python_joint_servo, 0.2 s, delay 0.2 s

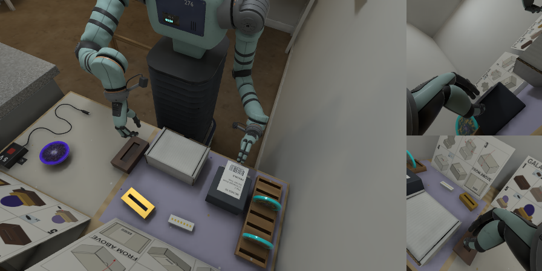R joints 59 16 -35 95 78 -117 103, 503 31 150, -26 30 -92, 96 5 -26, 14, tips 13 26 104, 18 52 105, 3 53 105. L joints -12 3 26 111 118 -33 -86, 427 380 73, 88 -3 -47, -47 2 -88, 21, tips 13 -23 105, 18 -56 106, 4 -57 105. Torso joints 249. Base. Camera 792 312 704, -54 -11 -84, -36 93 10
right.servo_j([1.035, 0.287, -0.617, 1.657, 1.361, -2.042, 1.802])
right.gripper.move(0.014)
right.move_thumb(0.013, 0.026, 0.104)
right.move_index(0.018, 0.052, 0.105)
right.move_middle(0.003, 0.053, 0.105)
left.servo_j([-0.206, 0.044, 0.454, 1.934, 2.055, -0.581, -1.505])
left.gripper.move(0.021)
left.move_thumb(0.013, -0.023, 0.105)
left.move_index(0.018, -0.056, 0.106)
left.move_middle(0.004, -0.057, 0.105)
torso.move(0.249)
base.move(0.000, 0.000, 0.000)

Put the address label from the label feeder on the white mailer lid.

right.gripper.move(0.004)
right.move_thumb(0.013, 0.031, 0.104)
right.move_index(0.018, 0.048, 0.105)
right.move_middle(0.003, 0.048, 0.105)
left.servo_j([-0.167, 0.121, 0.391, 1.887, 2.081, -0.480, -1.561])
left.gripper.move(0.009)
left.move_thumb(0.013, -0.028, 0.105)
left.move_index(0.018, -0.049, 0.106)
left.move_middle(0.004, -0.050, 0.106)
